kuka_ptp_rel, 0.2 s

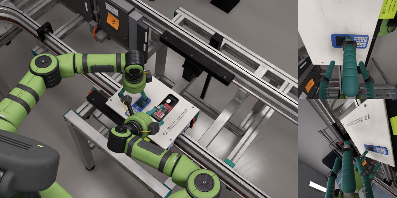R joints 89 22 -101 122 -151 93 13, 526 -21 145, 82 1 -57, -57 0 -82, 52. L joints 81 22 -84 70 82 -89 -13, 567 116 58, 0 0 -100, -87 -50 0, 81. Torso joints 817. Camera 71 -316 1248, 39 28 -88, 64 -77 3

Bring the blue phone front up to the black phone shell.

R: PTP_REL {A1 1.25, A2 0.05, A3 1.52, A4 2.15, A5 1.88, A6 1.90, A7 -0.16}
R: GRIP(12.8)
L: PTP_REL {A1 -0.24, A2 -1.30, A3 0.05, A4 -1.04, A5 -0.28, A6 0.13, A7 0.25}
